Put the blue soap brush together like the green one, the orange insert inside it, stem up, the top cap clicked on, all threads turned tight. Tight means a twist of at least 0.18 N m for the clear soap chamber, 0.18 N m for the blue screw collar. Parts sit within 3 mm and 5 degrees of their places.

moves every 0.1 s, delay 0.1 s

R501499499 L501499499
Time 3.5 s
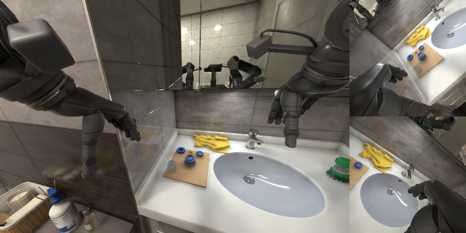C521 R560534311500600500542500591096t515488623i521606624m504606625r487607622l472604602e603515238 L466536301500600500458500409096t515512623i521394624m504394625r487393622l472396602e383515263 E525514

R501497499 L501497499
R500491498e500496502 L500491498e499490493
R500483497501500500500e499491502 L500483498501500500500e499480487
R499475497e497484501 L500476497e499471484
R500471497e495480500 L500472497e501468486
R500471499e495478500 L501471498e501468489
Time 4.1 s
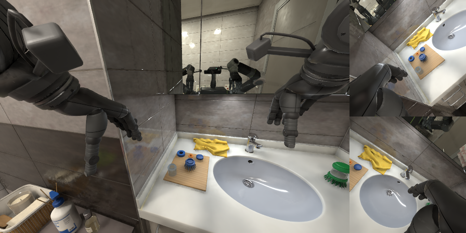C519 R561534313500600501542499591096t515488623i521606624m504606625r487607622l472604602e604517241 L467536303500600501458501409096t515512623i521394624m504394625r487393622l472396602e384514262 E525514

R501473500e495478499 L501472500e501469491
R502477501e497480499 L501476501e500472493
R502478501e497480499 L501477501e500472493
R502478500e498479499 L501478500e500472494
R501476500e497478499 L501475500e500471494
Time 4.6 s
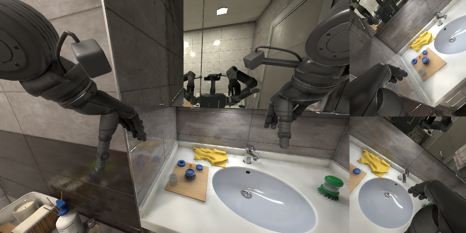C517 R564534319500600501542499591096t515488623i521606624m504606625r487607622l472604602e604520246 L470537308500600500458501409096t515512623i521394624m504394625r487393622l472396602e387512264 E525514

R501476500e497478499 L501476500e500472495
R501477501e497478499 L501476501e501472496
R501478501e498478499 L502477501e501472496
R502477501e498478500 L502477501e501472497
R502480501e499480501 L502478501499500500500e500473498
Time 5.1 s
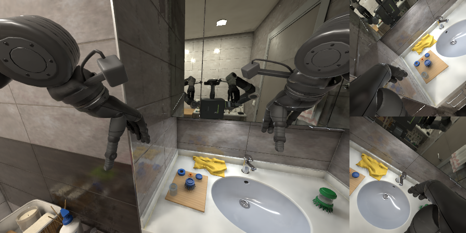C515 R566536323500600501542499591096t515488623i521606624m504606625r487607622l472604602e605522250 L472538313500600501458501409096t515512623i521394624m504394625r487393622l472396602e389511266 E525514

R502484500499500500500e501482501 L501483500e499476499
R501491500 L502490500e499484499
hold
hold
hold
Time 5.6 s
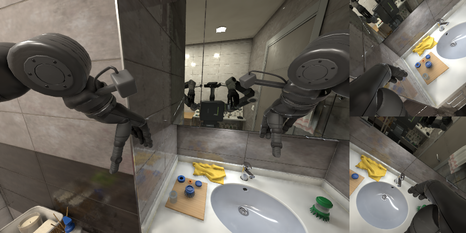C514 R567539325500600500542500591096t515488623i521606624m504606625r487607622l472604602e606525252 L473541315500600500458500409096t515512623i521394624m504394625r487393622l472396602e390511267 E525514

hold
hold
hold
R500500500501500502500 L501499500
R496501502501500504500
R491503503501500508500
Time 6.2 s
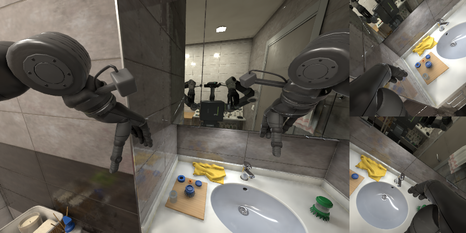C514 R567539325500600500542500591096t515488623i521606624m504606625r487607622l472604602e606525252 L473541315500600500458500409096t515512623i521394624m504394625r487393622l472396602e390511267 E525514

R485505505501500513500e502505502
R480506506502500519500e505507500
R474505506502501524500e506509500
R469503505502502529500e506511501
R464501505500503534500e507513501
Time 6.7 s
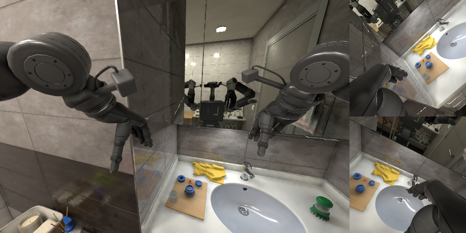C514 R558541328476597503542508591096t515488623i521606624m504606625r487607622l472604602e608528252 L473541315500600500458500409096t515512623i521394624m504394625r487393622l472396602e390511267 E525514

R462496504498504539500e508515501
R459490503496506544500e509517501
R460482502493508549500e510518500
R463474501489509554500e510520500
R471465501485510557500e511521498
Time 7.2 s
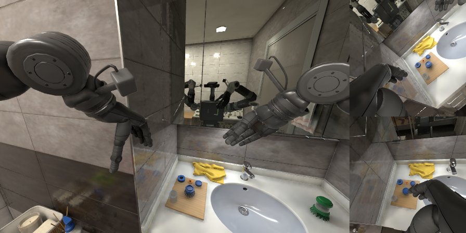C514 R537537330423564504535537586096t515488623i521606624m504606625r487607622l472604602e611535253 L473541315500600500458500409096t515512623i521394624m504394625r487393622l472396602e390511267 E525514

R480458502480511561500e510522499
R491452505475511564500e510524499
R506450509470511567500e510527499
R522452515465510569500e510526497
R538456520462508572500e510528496
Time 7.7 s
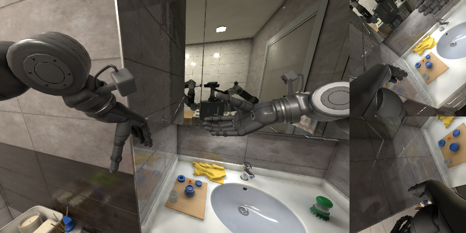C514 R528514333405474515488577562096t515488623i521606624m504606625r487607622l472604602e616545253 L473541315500600500458500409096t515512623i521394624m504394625r487393622l472396602e390511267 E525514

R552465525460507572500e510527494
R564478530458505574500e509528494
R574494533457503575500
R579513534457502576500
R581530533458502576500
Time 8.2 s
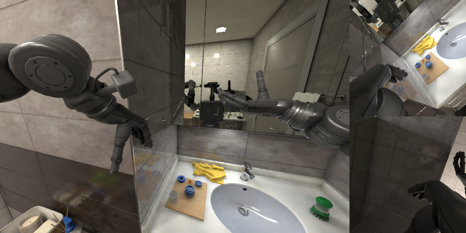C514 R555499347481425563411541522096t515488623i521606624m504606625r487607622l472604602e620558250 L473541315500600500458500409096t515512623i521394624m504394625r487393622l472396602e390511267 E525514

R577546528460503575500
R572561523462504574500e506525490
R562571516465505573500e505526490
R551578509467506572500e504523491
R540580501469508570500e503522491
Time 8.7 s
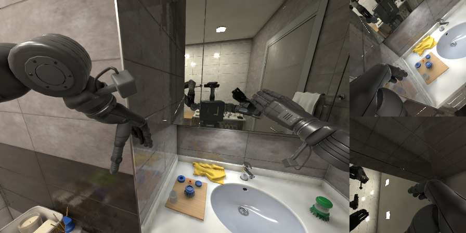C514 R592523361540499592425442532096t515488623i521606624m504606625r487607622l472604602e623569245 L473541315500600500458500409096t515512623i521394624m504394625r487393622l472396602e390511267 E525514

R530581494471510566500e503521490
R521583490472513560500e502521490
R513589489470515547500e500516495
R508592487467514530500e499510498
R505591483465512518500e498506502
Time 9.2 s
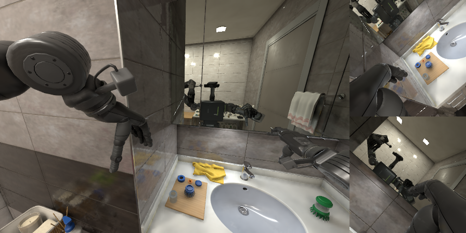C514 R604566358514572568510431572096t515488623i521606624m504606625r487607622l472604602e624578241 L473541315500600500458500409096t515512623i521394624m504394625r487393622l472396602e390511267 E525514

R503582478467511511500e498504502
R502571475470510508500e498503503
R501558474474508506500e498502503
R501548475478507505500e499502501
R500536478482506504500
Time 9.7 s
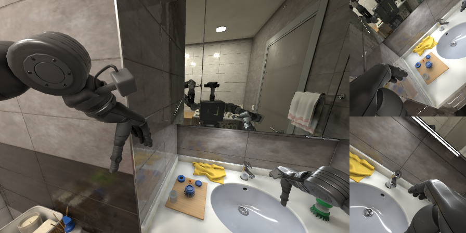C514 R606604346504598522535479591096t515488623i521606624m504606625r487607622l472604602e623581241 L473541315500600500458500409096t515512623i521394624m504394625r487393622l472396602e390511267 E525514

R500527482486505502500
R499518487490503501500
R500509492495501501500
hold
R501500499499500500500
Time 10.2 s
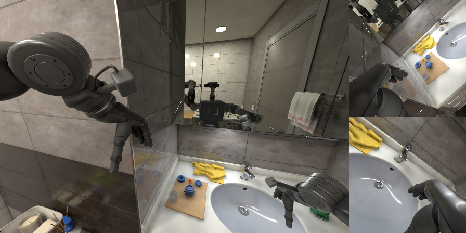C514 R605617337500600501542499591096t515488623i521606624m504606625r487607622l472604602e623582242 L473541315500600500458500409096t515512623i521394624m504394625r487393622l472396602e390511267 E525514

hold
hold
hold
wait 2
R500498499
hold
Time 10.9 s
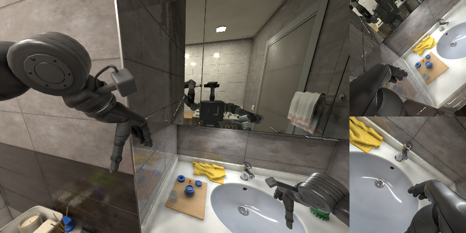C514 R605617337500600500542500591096t515488623i521606624m504606625r487607622l472604602e623582242 L473541315500600500458500409096t515512623i521394624m504394625r487393622l472396602e390511267 E525514

hold
hold
B500500501
B501498507
B502494517
R501500500 B502491529
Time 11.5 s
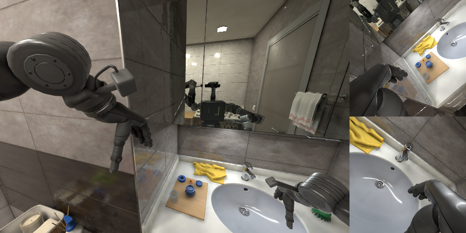C514 R605617337500600500542500591096t515488623i521606624m504606625r487607622l472604602e623582241 L473541315500600500458500409096t515512623i521394624m504394625r487393622l472396602e390511268 E525514

B503487540
B505484550
B506481559
B507479567
B507478572
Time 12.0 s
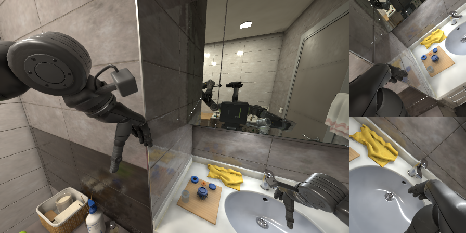C514 R605617337500600500542500591096t515488623i521606624m504606625r487607622l472604602e622582239 L473541315500600500458500409096t515512623i521394624m504394625r487393622l472396602e390511270 E525514

B508476578
L500499500 B509475582
B509474583
B509474585
B509474583
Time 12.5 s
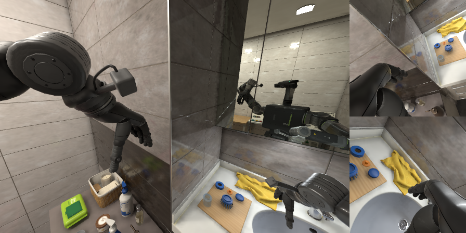C514 R605617337500600500542500591096t515488623i521606624m504606625r487607622l472604602e622582239 L473541315500600500458500409096t515512623i521394624m504394625r487393622l472396602e390511271 E525514

B508475580
B508477575
B507479569
B506480563
B505483553
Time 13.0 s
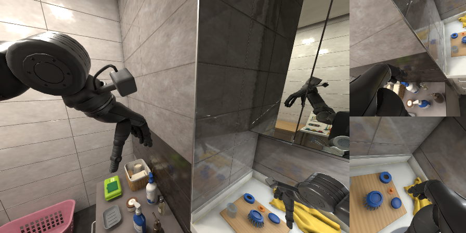C514 R605617337500600500542500591096t515488623i521606624m504606625r487607622l472604602e622582240 L473541315500600500458500409096t515512623i521394624m504394625r487393622l472396602e390511270 E525514

B504486545
B503489534
B502493523
B501496511
hold
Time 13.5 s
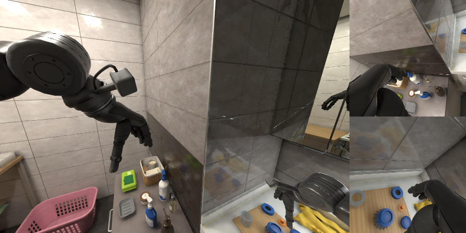C514 R605617337500600500542500591096t515488623i521606624m504606625r487607622l472604602e622582242 L473541315500600500458500409096t515512623i521394624m504394625r487393622l472396602e389511268 E525514

hold
hold
hold
hold
hold
E488505
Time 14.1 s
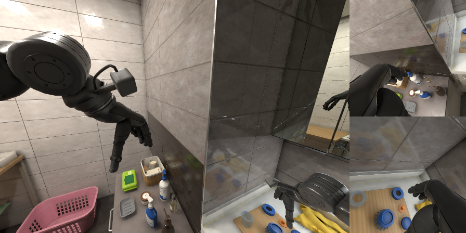C514 R605617337500600500542500591096t515488623i521606624m504606625r487607622l472604602e623582242 L473541315500600500458500409096t515512623i521394624m504394625r487393622l472396602e390511267 E525514

E462515
E427528
E395541
E376548
E375548
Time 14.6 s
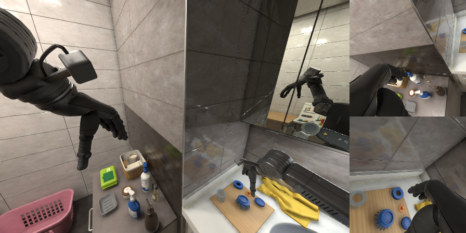C520 R577615359500600500520500598096t515488623i521606624m504606625r487607622l472604602e616580270 L453538307500600500480500402096t515512623i521394624m504394625r487393622l472396602e383509241 E512519

E394541
E427528
hold
hold
hold
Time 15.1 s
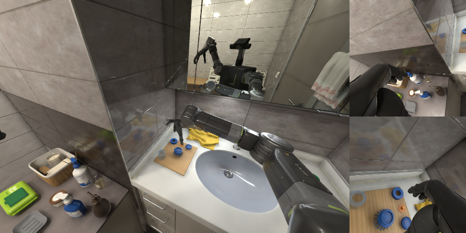C531 R502610381500600500470500595096t515488623i521606624m504606625r487607622l472604602e579575322 L419534275500600500530500405096t515512623i521394624m504394625r487393622l472396602e391504184 E483530

hold
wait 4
Ri501500500r500487501l500497502
Ri502500500m501500500r500460494l502476507
Ri502500500m502500500r502439468l506444494
Rm502500500r503450451l507439465
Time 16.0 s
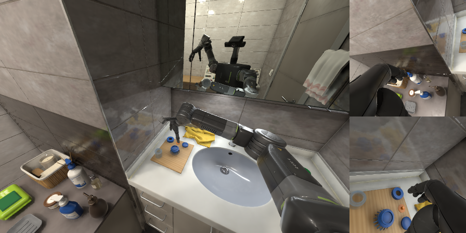C531 R500610381500600500468500595096t515488623i522605624m504606625r487589622l472597606e578575324 L418534274500600500532500405096t515512623i521394624m504394625r487393622l472396602e391504182 E482531

Rr502476453l504463454
Rr501496474l501491465
Rr500500491l500500488
Rt500501500i501497501m500499500r500500498l501501495
R502504505500501500500t500506501i501490501m500493500
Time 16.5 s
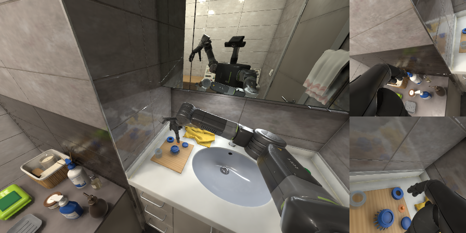C531 R500610381500600500468500595096t515488623i523606624m506606625r490540567l478538562e578575324 L418534274500600500532500405096t515512623i521394624m504394625r487393622l472396602e391504182 E482531

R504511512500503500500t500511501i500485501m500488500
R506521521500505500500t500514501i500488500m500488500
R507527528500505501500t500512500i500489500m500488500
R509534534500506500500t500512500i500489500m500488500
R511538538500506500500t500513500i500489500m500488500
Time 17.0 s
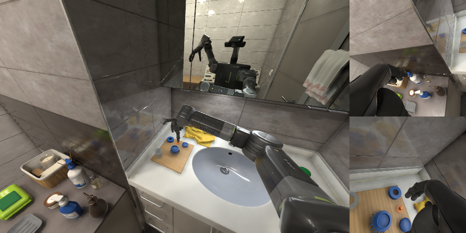C531 R501617388500600500473500596073t515503624i524589626m506592625r490540566l479539560e576578324 L418534274500600500532500405096t515512623i521394624m504394625r487393622l472396602e391504182 E482531

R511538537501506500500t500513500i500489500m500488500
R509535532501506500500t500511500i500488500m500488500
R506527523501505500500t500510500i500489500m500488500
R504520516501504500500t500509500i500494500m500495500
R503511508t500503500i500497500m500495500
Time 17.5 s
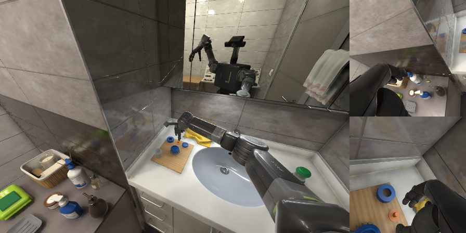C531 R506633403500600499482501598036t515520624i524570626m506573625r490540566l479539560e567583324 L418534274500600500532500405096t515512623i521394624m504394625r487393622l472396602e391504182 E482531

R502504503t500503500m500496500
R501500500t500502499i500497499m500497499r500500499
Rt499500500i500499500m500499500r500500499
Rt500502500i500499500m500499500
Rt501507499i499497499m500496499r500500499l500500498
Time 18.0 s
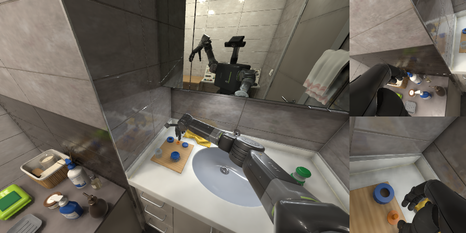C531 R506637406500600500484500599026t515526624i524566625m506567625r490540566l479539560e565584325 L418534274500600500532500405096t515512623i521394624m504394625r487393622l472396602e391504182 E482531

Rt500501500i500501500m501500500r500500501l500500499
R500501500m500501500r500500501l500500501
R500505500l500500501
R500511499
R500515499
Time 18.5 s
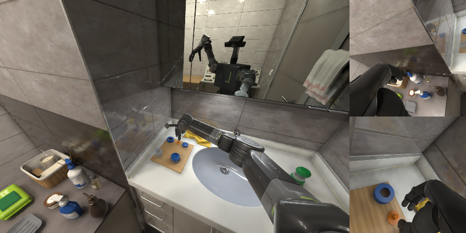C531 R506637406500600500484500599025t515527624i524567625m506567625r490540566l478539560e565585324 L418534274500600500532500405096t515512623i521394624m504394625r487393622l472396602e391504182 E482531

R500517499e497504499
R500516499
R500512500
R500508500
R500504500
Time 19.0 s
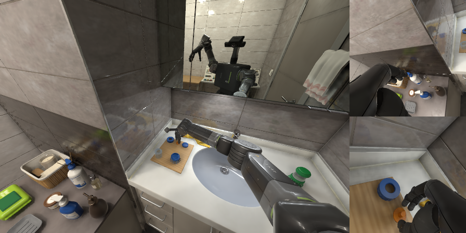C531 R506645405500600500484500599025t515527624i524567625m506567625r490540566l478539560e564587324 L418534274500600500532500405096t515512623i521394624m504394625r487393622l472396602e391504182 E482531

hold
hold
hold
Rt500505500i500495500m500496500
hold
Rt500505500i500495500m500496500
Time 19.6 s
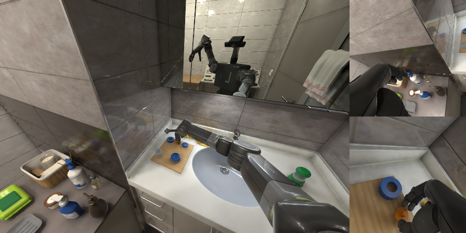C531 R506646405500600500484500599021t515529624i524565626m506565625r490540566l478539560e563588324 L418534274500600500532500405096t515512623i521394624m504394625r487393622l472396602e391504182 E482531

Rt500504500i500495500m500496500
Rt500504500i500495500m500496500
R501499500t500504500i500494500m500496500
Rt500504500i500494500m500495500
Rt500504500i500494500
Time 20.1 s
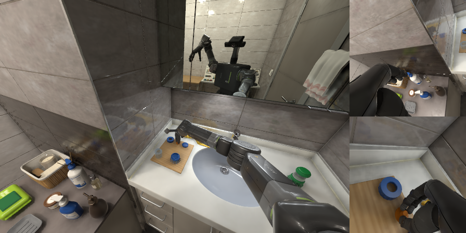C531 R506646405500600500484500599008t515535624i524557626m506559625r490540566l478539560e563588324 L418534274500600500532500405096t515512623i521394624m504394625r487393622l472396602e391504182 E482531

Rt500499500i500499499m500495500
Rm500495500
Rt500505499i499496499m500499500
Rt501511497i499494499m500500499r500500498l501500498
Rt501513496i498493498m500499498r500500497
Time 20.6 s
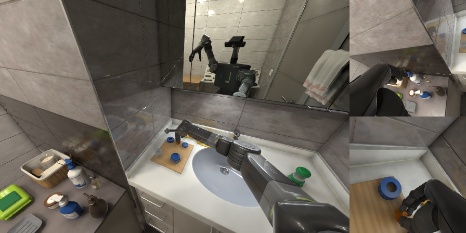C531 R506646406500600500484500599005t515535625i524554626m506555626r490540566l478539560e563588324 L418534274500600500532500405096t515512623i521394624m504394625r487393622l472396602e391504182 E482531

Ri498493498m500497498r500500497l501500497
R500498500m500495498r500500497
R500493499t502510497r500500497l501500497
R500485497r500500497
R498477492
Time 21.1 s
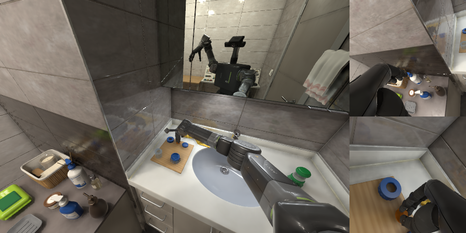C531 R506645405500600500484500599003t514537624i524554626m506555625r490540562l479539555e563587324 L418534274500600500532500405096t515512623i521394624m504394625r487393622l472396602e391504182 E482531

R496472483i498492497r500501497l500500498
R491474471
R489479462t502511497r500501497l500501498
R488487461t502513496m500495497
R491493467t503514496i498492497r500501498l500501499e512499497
